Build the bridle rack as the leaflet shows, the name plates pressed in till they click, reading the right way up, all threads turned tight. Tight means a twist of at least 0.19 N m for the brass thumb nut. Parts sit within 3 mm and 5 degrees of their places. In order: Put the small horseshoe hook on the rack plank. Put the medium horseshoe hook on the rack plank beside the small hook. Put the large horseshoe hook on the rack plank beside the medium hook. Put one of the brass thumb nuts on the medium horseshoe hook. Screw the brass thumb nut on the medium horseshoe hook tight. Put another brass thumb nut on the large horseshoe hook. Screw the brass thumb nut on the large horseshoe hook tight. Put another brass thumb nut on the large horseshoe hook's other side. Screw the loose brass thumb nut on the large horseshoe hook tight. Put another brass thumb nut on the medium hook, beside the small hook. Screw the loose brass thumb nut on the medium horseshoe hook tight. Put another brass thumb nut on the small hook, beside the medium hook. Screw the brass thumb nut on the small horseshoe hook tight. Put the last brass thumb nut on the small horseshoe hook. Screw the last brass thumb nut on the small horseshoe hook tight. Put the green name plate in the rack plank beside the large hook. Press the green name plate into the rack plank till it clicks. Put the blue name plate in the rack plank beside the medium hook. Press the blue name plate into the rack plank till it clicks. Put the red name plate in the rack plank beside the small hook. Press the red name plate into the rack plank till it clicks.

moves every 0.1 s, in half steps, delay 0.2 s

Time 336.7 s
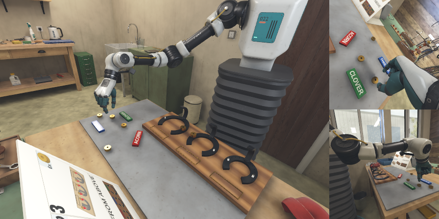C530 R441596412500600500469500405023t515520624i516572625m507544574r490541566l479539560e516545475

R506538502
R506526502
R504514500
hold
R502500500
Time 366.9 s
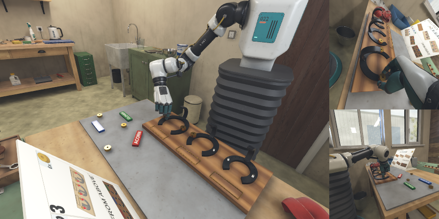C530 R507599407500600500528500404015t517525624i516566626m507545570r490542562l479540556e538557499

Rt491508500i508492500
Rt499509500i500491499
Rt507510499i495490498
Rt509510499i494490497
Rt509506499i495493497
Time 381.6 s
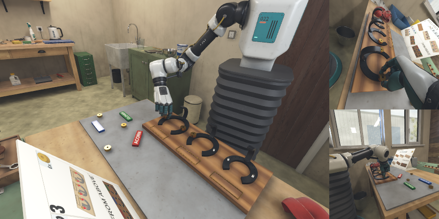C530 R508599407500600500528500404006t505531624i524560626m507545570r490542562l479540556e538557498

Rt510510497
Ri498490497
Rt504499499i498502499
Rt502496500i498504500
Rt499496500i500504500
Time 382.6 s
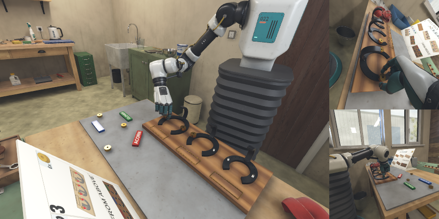C530 R508599407500600500528500404014t507526624i524565626m507545570r490542562l479540556e538557498

Rt505510499i496490498
Rt508510499i493490497
Rt509506500i494493498
hold
Rt509506499i495493497
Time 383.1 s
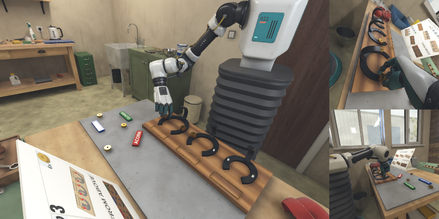C530 R508599407500600500528500404002t502534624i528557625m507545570r490542562l479540556e538557498

Rt510506498i494494497
Rt512506498i494494497
Rt512507498i494493497
Rt512508498i495492497
Rt510510497i495491497
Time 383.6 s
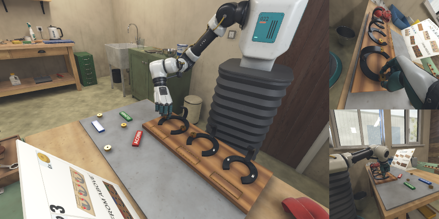C530 R508599407500600500528500404007t507530624i523560626m507545570r490542562l479540556e538557498

Rt509511497
Rt504500499i497501499
Rt503497499i499504499
Rt501496500i499504500
Rt496498500i504503500
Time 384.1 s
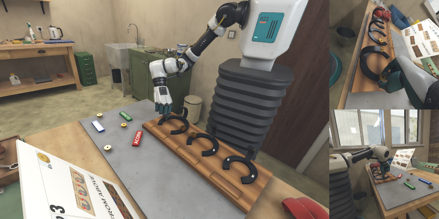C530 R507599407500600500528500404012t516527624i515563625m507545570r490542562l479540556e538557498

Rt489501500i510499500
Rt485506500i514495500
Rt486508500i512493500
Rt494508500i505492500
Rt503509499i499491498
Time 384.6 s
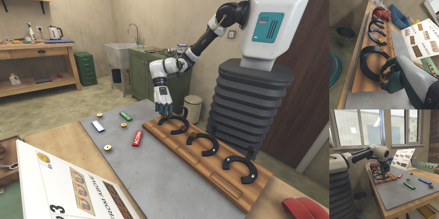C530 R508599407500600500528500404013t507526624i525564625m507545570r490542562l479540556e538557498

Rt508510499i494490498
Rt509507500
Rt509506500i495493498
Rt509506499i495493497
Rt510506499i494494497
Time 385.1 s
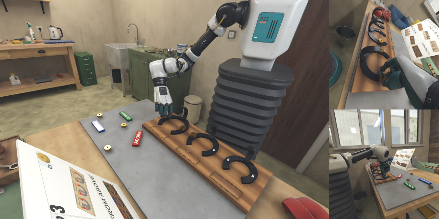C530 R508599407500600500528500404002t503534625i528557626m507545570r490542562l479540556e538557498

Rt511506498i494494497
Rt512507498i494493497
Rt512508497i494492496
Rt511509497i494492496
Rt510510497i496491497
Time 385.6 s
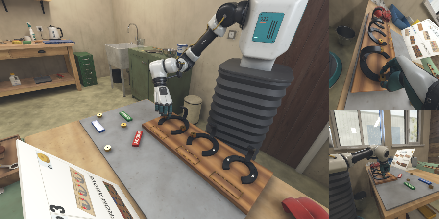C530 R508599407500600500528500404008t508530625i522561626m507545570r490542562l479540556e538557498

Rt505500500i497500500
Rt503498500i498503500
Rt502496500i499504500
Rt499497500i502503500
Rt492499500i508501500
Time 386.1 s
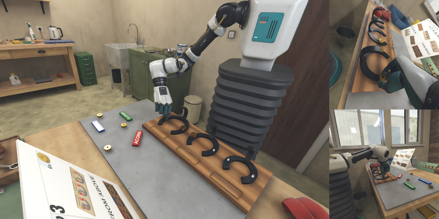C530 R507599407500600500528500404013t516526625i515564626m507545570r490542562l479540556e538557498

Rt486504500i513497500
Rt485507500i514493500
Rt491508499i508492499
Rt500509499i501491499
Rt506510499i495490498
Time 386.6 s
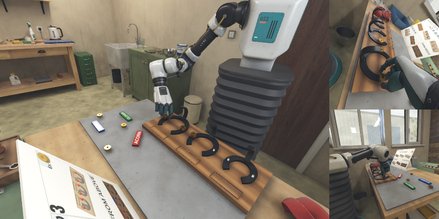C530 R508599407500600500528500404010t501529625i530561626m507545570r490542562l479540556e538557498

Rt508510499i493490497
Rt509506500i495493498
Rt509506499i495494497
Rt510506499i495494497
Rt510506498i494494497
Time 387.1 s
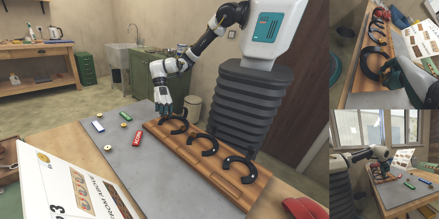C530 R508599407500600500528500404002t503534624i528557626m507545570r490542562l479540556e538557498

Rt511506498i494493497
Rt512507498i494493497
Rt512509498i494492497
Rt510510497i495491497
Rt508511497
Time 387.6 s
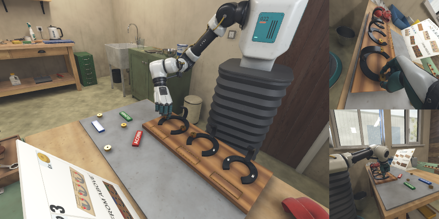C530 R508599407500600500528500404008t508529624i522561626m507545570r490542562l479540556e538557498

Rt504499499i498501499
Rt503496500i499504500
R502498500t501496500i500504500
Rt495498500i505503500
Rt488502500i511499500
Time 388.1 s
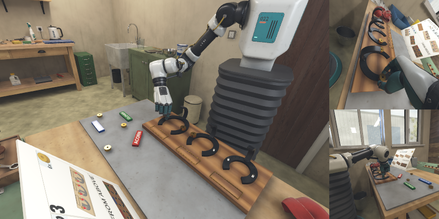C530 R507599407500600500528500404014t517526624i515564625m507545570r490542562l479540556e538557498

R502498498t484506500i514494500
Rt488508500i511492500
Rt496509499i504492499
Rt504510499i497491498
Rt508510499i494490497
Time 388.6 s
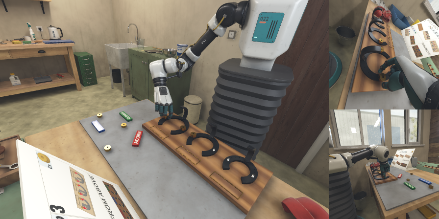C530 R508600407500600500528500404007t500530625i531560626m507545570r490542562l479540556e538557499

Rt509506500i494492498
Ri495493498
Rt509506499i495493497
Rt510506498i494494497
Rt511506498i493494497
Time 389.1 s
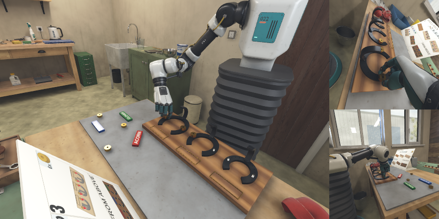C530 R508599407500600500528500404003t503533625i528557626m507545570r490542562l479540556e538557498

Rt511507498i493493497
Rt511508498i494492497
Rt511509497i496491496
Ri497490497
Rt505500500i498500500
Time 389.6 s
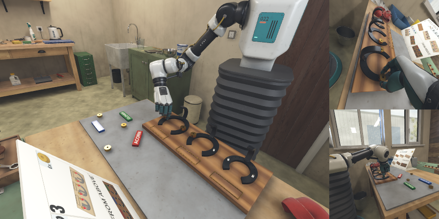C530 R508600407500600500528500404010t510529625i519562626m507545570r490542562l479540556e538557498

Rt503497500i499503500
Rt501496500i499504500
Rt497497499i502503499
Rt490500500i508500500
Rt486504500i514496500
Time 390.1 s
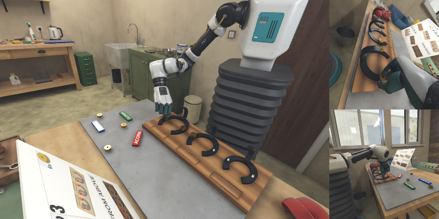C530 R508600407500600500528500404015t516525624i515565626m507545570r490542562l479540556e538557498

Rt486508500i514493500
Rt493508499i507492499
Rt501509499i499491498
Rt507510499i494490497
Rt508510499i494490497
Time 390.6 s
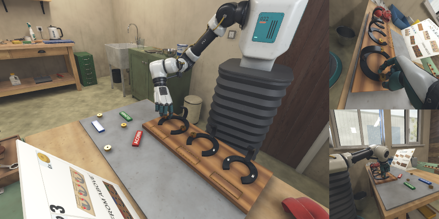C530 R508600407500600500528500404005t500532624i531559625m507545570r490542562l479540556e538557498

Rt509506500i495493498
Ri495493498
Rt509505499i494494498
Rt511506498i494494497
Rt512506498i494493497
R500500498t512507498i494492497
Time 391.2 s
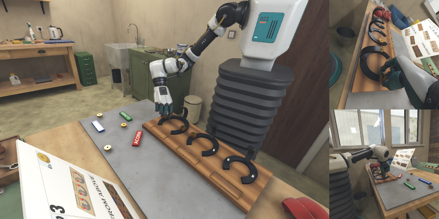C530 R508599407500600500528500404004t504533624i526558626m507545570r490542562l479540556e538557498

Rt511509498i494491497
Rt510510497
Ri498490497
Rt503499499i498502499
Rt502496499i499505499
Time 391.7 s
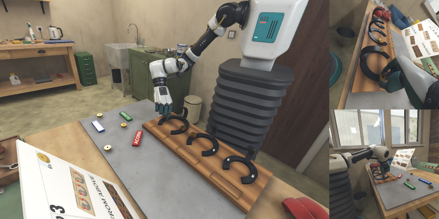C530 R508600407500600500528500404010t513528625i517562626m507545570r490542562l479540556e538557498

Rt500496500i501504500
Rt493498500i506502500
Rt487503500i512497500
Rt485507500i514493500
Rt490508500i510492500
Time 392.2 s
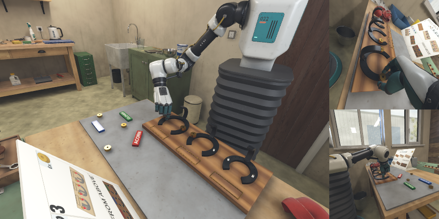C530 R507600407500600500528500404016t515524624i517566626m507545570r490542562l479540556e538558498

Rt498509500i502492499
Rt505510499i496491498
Rt508510499i493490497
Rt509506500i495492498
Ri495493498
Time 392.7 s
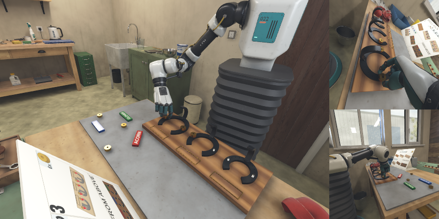C530 R507600407500600500528500404002t501534624i530557625m507545570r490542562l479540556e538558498

Rt509506499i495493497
Rt510506498i494494497
Rt511506498i493493497
Rt512507498i494493497
Rt511508497i494492496
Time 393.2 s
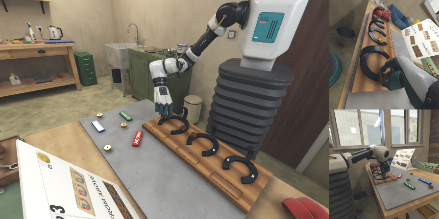C530 R508600407500600500528500404005t504532624i526559626m507545570r490542562l479540556e538558498

Rt511510497i496491496
Ri497490497
Rt504500500i497501500
Rt502496500i498503500
Ri500504500
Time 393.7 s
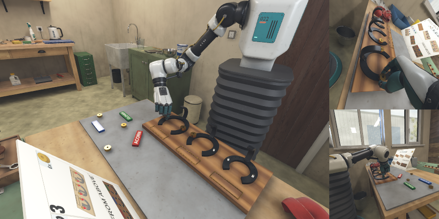C530 R507600407500600500528500404010t514528624i516562625m507545570r490542562l479540556e538558498

Rt496497500i504502500
Rt489501500i510499500
Rt485505500i514495500
Rt487508500i513493500
Rt495508499i506492499
